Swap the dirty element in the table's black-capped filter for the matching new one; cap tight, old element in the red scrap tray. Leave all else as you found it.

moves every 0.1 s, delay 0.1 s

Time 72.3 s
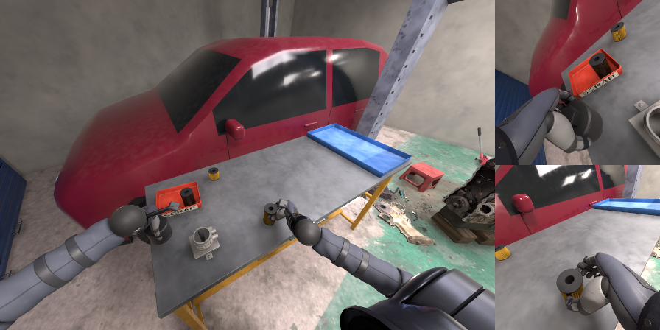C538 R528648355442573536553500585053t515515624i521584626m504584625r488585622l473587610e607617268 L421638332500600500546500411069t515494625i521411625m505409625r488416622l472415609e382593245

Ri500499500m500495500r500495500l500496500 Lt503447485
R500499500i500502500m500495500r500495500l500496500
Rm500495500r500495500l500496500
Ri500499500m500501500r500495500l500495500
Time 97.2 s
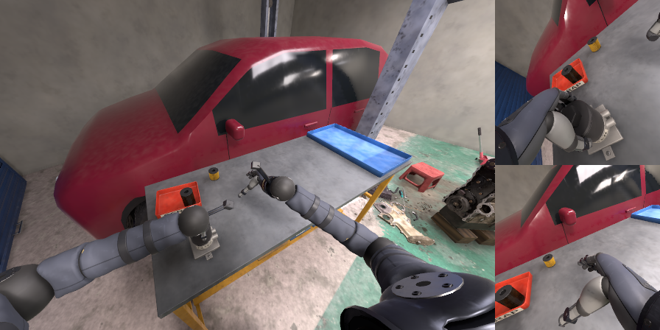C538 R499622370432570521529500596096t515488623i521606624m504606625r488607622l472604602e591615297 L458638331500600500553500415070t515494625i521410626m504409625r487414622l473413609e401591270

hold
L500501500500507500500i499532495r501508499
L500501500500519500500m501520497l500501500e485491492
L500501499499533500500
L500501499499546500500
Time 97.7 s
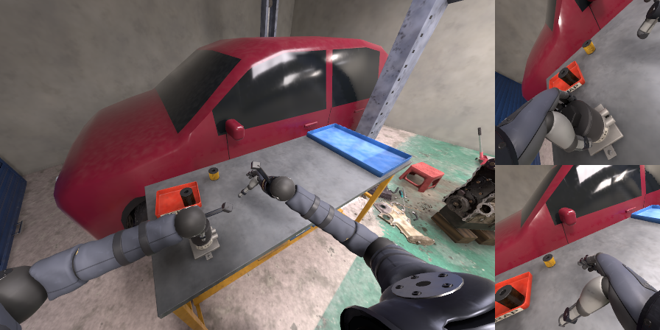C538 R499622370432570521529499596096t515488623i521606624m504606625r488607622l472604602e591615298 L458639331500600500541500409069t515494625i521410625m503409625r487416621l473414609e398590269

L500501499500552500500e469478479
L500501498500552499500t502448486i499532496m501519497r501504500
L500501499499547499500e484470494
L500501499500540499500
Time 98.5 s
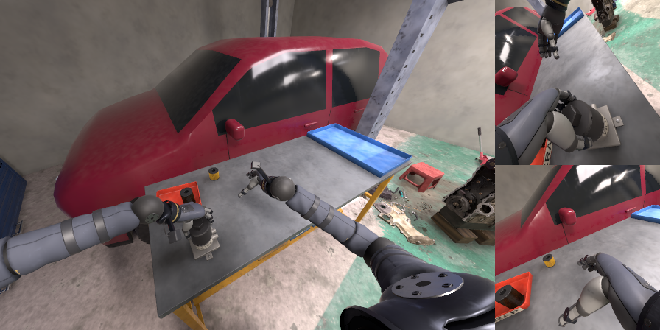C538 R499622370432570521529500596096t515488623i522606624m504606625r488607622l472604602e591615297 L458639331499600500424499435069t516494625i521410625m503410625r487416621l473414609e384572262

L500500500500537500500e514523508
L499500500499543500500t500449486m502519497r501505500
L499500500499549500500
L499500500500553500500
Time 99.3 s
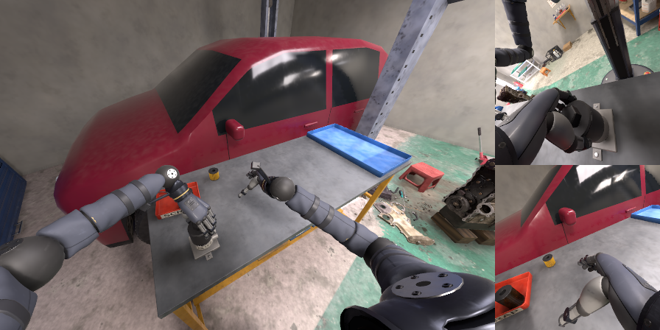C538 R499622370432570521529500596096t515488623i521606624m504606625r488607622l472604602e591615297 L457639331500600500420500560070t515494625i521410625m504409625r487416621l473414609e407579280

L500499500500529501500t500501500i500499500m500499500r500499500l500499500
L500499500500515501500t499502500i500498500m500498500r500497500l500498500
Lt499502500i500496500m500496500r500496500l500496500
Lt499504500i500496500m500495500r500494500
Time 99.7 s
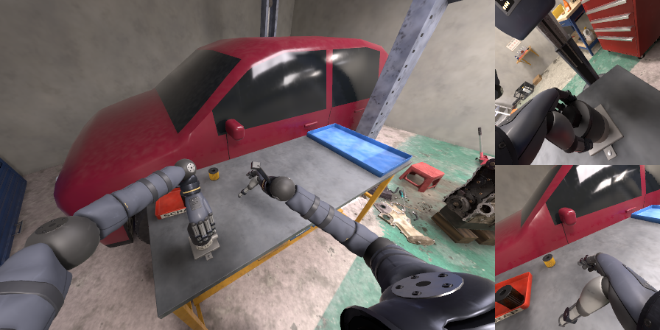C538 R499622370432570521529500596096t515488623i521606624m504606625r488607622l472604602e591615297 L457639331500600499455501589074t516497625i522408625m504408625r487415622l473413609e419576286

Lt500511499i499491500m500491500r500487500l500490497
Lt500509499i499494500m500495500r500488500l500490496
Lt500505500
L499500500i500501500
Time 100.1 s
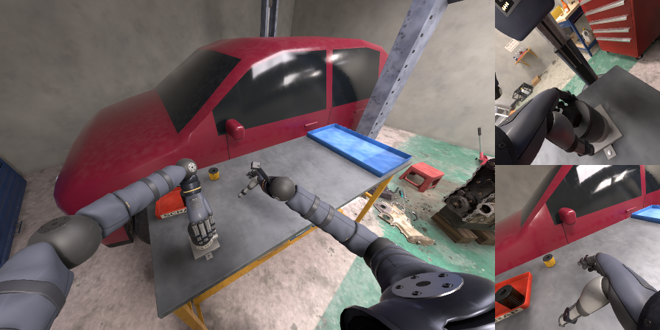C538 R499622370432570521529500596096t515488623i522606624m504606625r488607622l472604602e591615297 L457639331500600499455500589092t515506624i521399625m504400625r487403622l472404607e419576286

L498500500t500499500
hold
hold
L500500499500501500500
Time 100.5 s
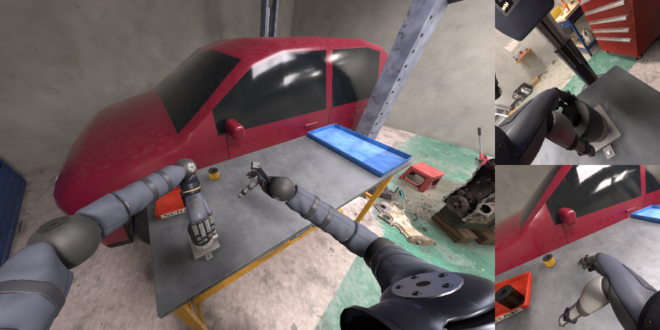C538 R499622370432570521529500596096t515488623i521606624m504606625r488607622l472604602e591615297 L457639331499600500455500589091t515506624i521400625m504400625r487400622l472400605e419576286

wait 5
L500500500
hold
L500500500500498500500
L500500500500493500500
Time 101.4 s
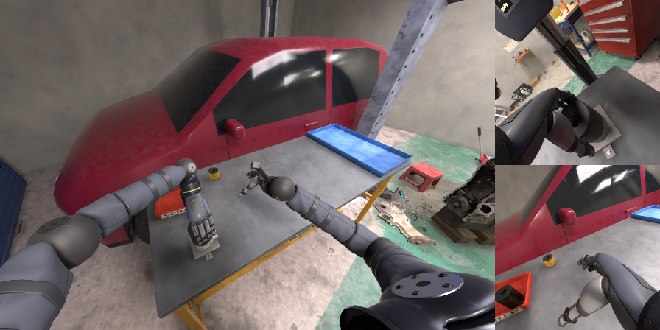C538 R499622370432570521529500596096t515488623i521606624m504606625r488607622l472604602e591615297 L457639331499600500456500590091t515507624i521400625m504400625r487400622l472400605e419576286

L500500500501485500500
L500500499501469500500e471504486
L499500498500455500500
L499500498500449499500e454506471
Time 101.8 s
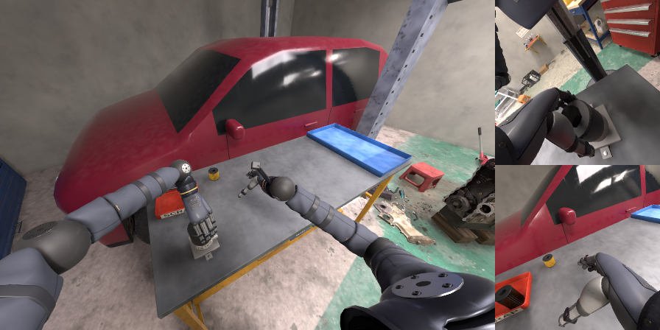C538 R499622370432570521529500596096t515488623i521606624m504606625r488607622l472604602e591615297 L457639331499600500435499576091t515507624i521400625m504400625r487400622l472400605e412577283

L500500499501447499500
L501499499501447499500
L502499499500449499500e465495469
L502499499500455499500
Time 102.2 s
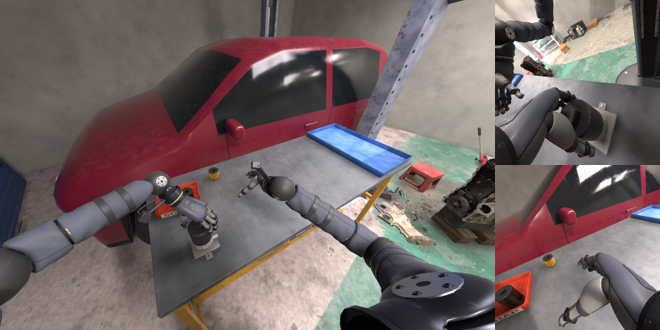C538 R499622370432570521529500596096t515488623i522606624m504606625r488607622l472604602e591615298 L457639331499600500400499508091t515507624i521400625m504400625r487400622l472400605e394579270

L501499499501460500500
L501501499500463500500
L501500500500464499500e491500489
L501500500500464500500e495513489
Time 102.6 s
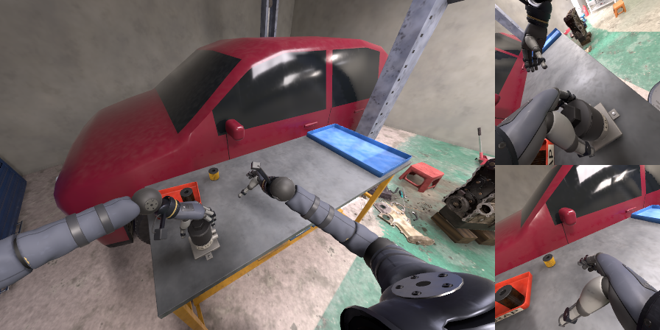C538 R499622370432570521529499596096t515488623i522606624m504606625r488607622l472604602e591615297 L457639331499600500414499448091t515507624i521400625m504400625r487400622l472400605e385575262

L501500500500463500500
L500500500500460500500
L501500501501458500500
L501499502501454500500
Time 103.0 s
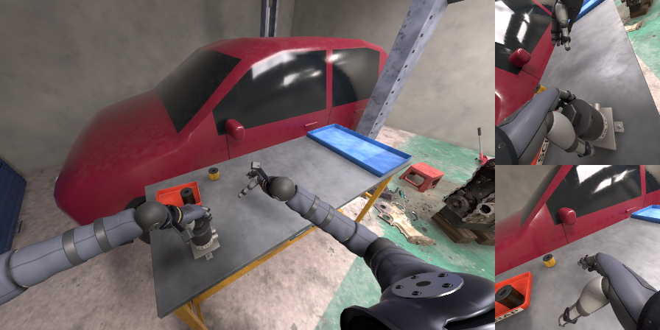C538 R499622370432570521529500596096t515488623i522606624m504606625r488607622l472604602e591615297 L458639330500600499455499411091t515507624i521400625m504400625r487400622l472400605e385580259

L501500502500450501500
L501500502500448501500
L501500501500450501500e536518524
L500500500500467501500
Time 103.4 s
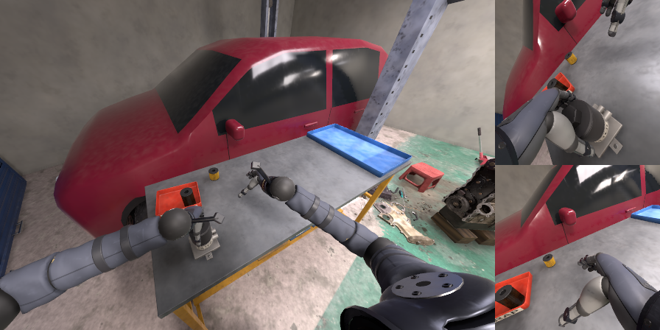C538 R499622370432570521529499596096t515488623i521606624m504606625r488607622l472604602e591615297 L458639331500600500525500403091t515507624i521400625m504400625r487400622l472400605e395591265

L500500500500487501500
hold
Lt500495500i500504500m500503500r500503500l500502501
L499501500t500487500i500512500m500512500r500512500l500510504
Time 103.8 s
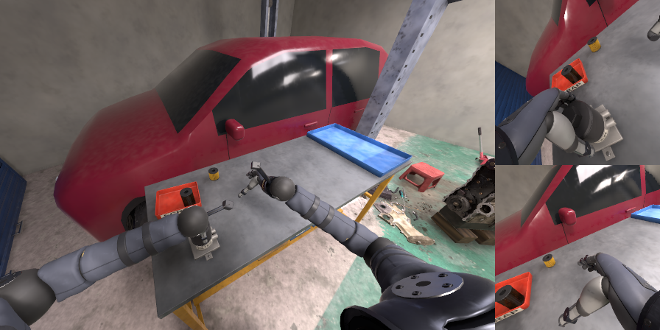C538 R499622370432570521529500596096t515488623i522606624m504606625r488607622l472604602e591615297 L458639331500600500553500415091t515507624i521400625m504400625r487400622l472400605e401593269

L500501500t500487500i500512500
Lt500488500i500511500m500512500r500512500l500509503
Li500503501m499500500r500503500l500503501
Lt502471498i500514500m500505499
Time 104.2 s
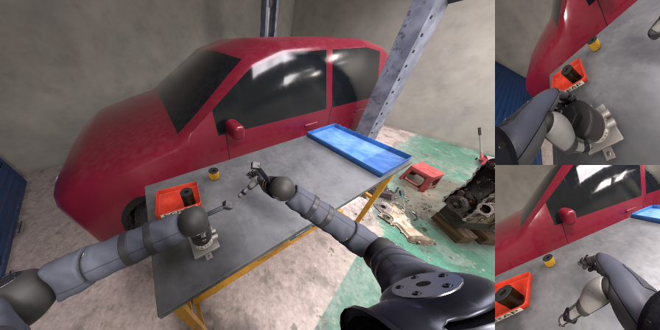C538 R499622370432570521529500596096t515488623i521606624m504606625r488607622l472604602e591615297 L458639331500600500552500415072t515497624i521410625m504410625r487412622l472410609e401593269

Lt503451490i499525498m500511498
Lt504445486i499530497m500515498
Lt504445484i499533496m500517498r500501500l500501500
L499501501m501518498r500503500l500503500
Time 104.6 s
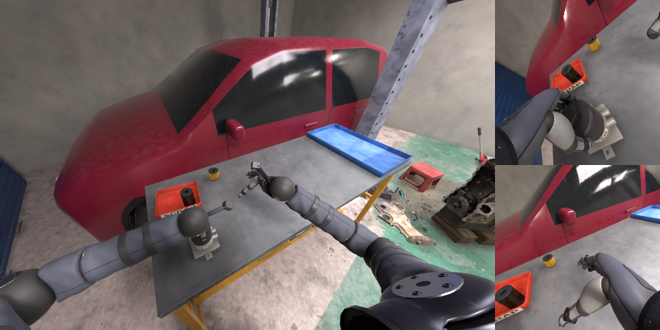C538 R499622370432570521529499596096t515488623i521606624m504606625r488607622l472604602e591615298 L458639331500600500552500415069t515494625i521409625m504409625r487413622l472411609e401593269

L499501501500501500500
L499501501500510500500
L499501501500522500500t505448485i499533496
L499501500500536500500t505451487i499531497m501517498e473485484
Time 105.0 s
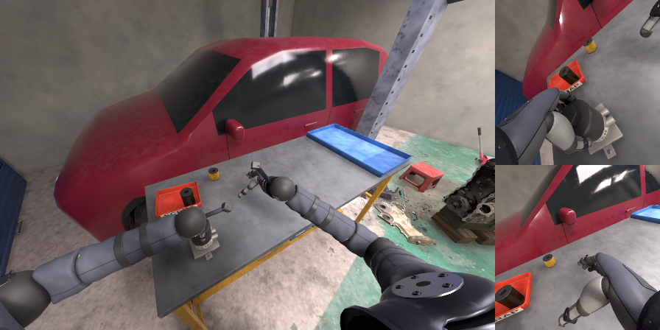C538 R499622370432570521529499596096t515488623i522606624m504606625r488607622l472604602e591615298 L458639331500600500543500410069t514493625i521409625m504409625r487415622l472414609e399593268

L499501500500548500500t504454489i499529497m501515498
L499501500500552500500t503458491i499527498
L500502499499552499500i499526498m501514499e477471488
L500501499499547499500t503459492
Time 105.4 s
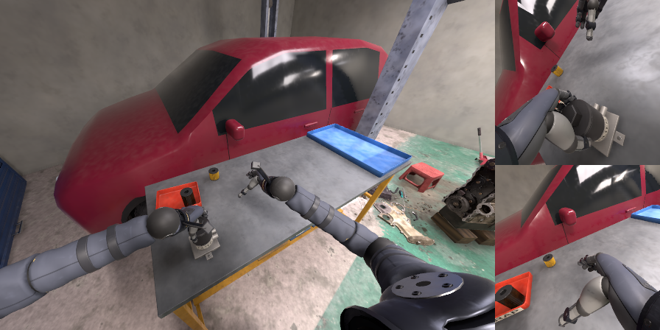C538 R499622370432570521529499596096t515488623i521606624m504606625r488607622l472604602e591615298 L458639331499600500476499403069t515493625i521409625m504409625r487415622l472414609e388586261

L499501499500540499500t503458491i499527498
L499501499500536499500t503456490i499529497m501516498r501506499
L499501500500535500500
L499501500500535500500t504454489i499530497m501517498r501506500
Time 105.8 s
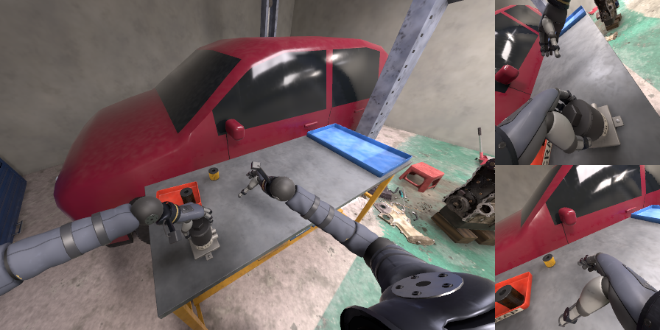C538 R499622370432570521529500596096t515488623i522606624m504606625r488607622l472604602e591615297 L457639331500600500426500433069t515493625i521408625m504409625r487416621l472414609e384576260

L499501500499535500500r500503500
L500501499499537500500e515503516
L499501499500542500500
L499501499500546500500t503455489m501516498r501502500
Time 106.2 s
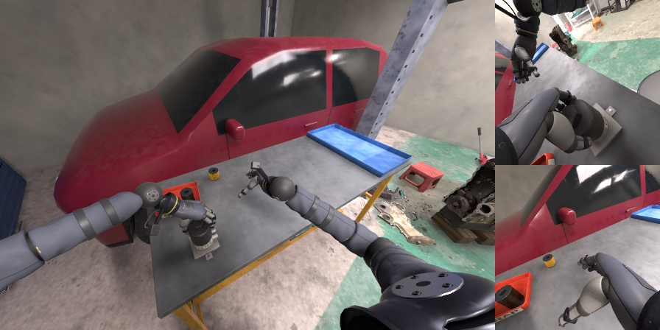C538 R499622370432570521529499596096t515488623i522606624m504606625r488607622l472604602e591615297 L457639331500600500402500481069t515493625i521408625m504409625r487417622l472414609e388577265

L499500499500550500500e535502531
L499500499500553500500
L499500499500554500500i500529497r501504500
L499500499500551501500t502470496i500519500m501510499r500503500e545492528
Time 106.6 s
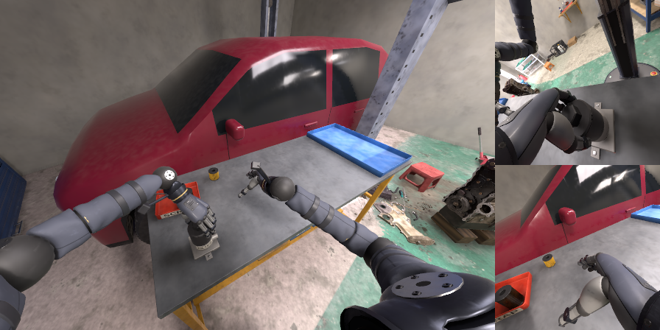C538 R499622370432570521529500596096t515488623i521606624m504606625r488607622l472604602e591615297 L457639331500600500416500554069t514493624i521409625m504409625r487416622l472414609e402578277

L499500499500541501500t501493500i500504500m500502500r500501500
L499500499499528501500t500501500i499498500m500499500r500498500l500499500
L498499499500514501500t500501500i499497500m500497500r500497500l500497500
Lt500502500i500496500m500496500r500495500l500496500
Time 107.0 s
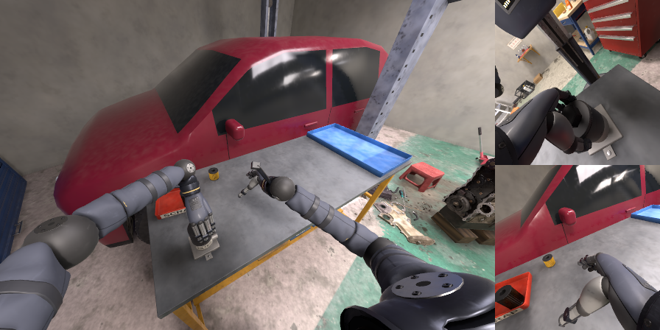C538 R499622370432570521529500596096t515488623i522606624m504606625r488607622l472604602e591615297 L457639331500600499455500589074t514497624i521408625m504408625r487416622l472414609e418576286

Lt501504500i500495500m500494500r500493500l500494499
L500500500500500500500t501515499i500491500m500488500r500486500l500489496
Lt501511499i500494500m500492500
Lt500505500m500497500
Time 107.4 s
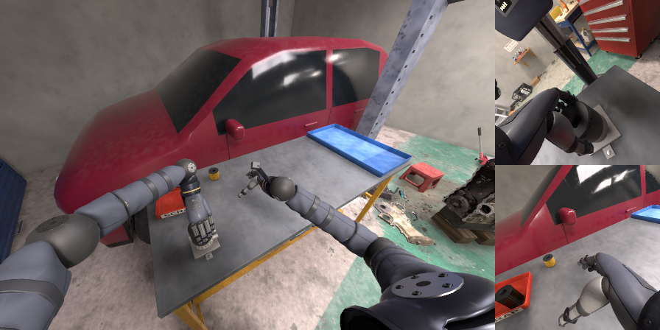C538 R499622370432570521529500596096t515488623i521606624m504606625r488607622l472604602e591615297 L457639331500600500456500590096t515509624i520398625m503397626r487402622l472404606e419575286

Li501502500m500503500r501498500
Lt500498501
Lt500498500
hold
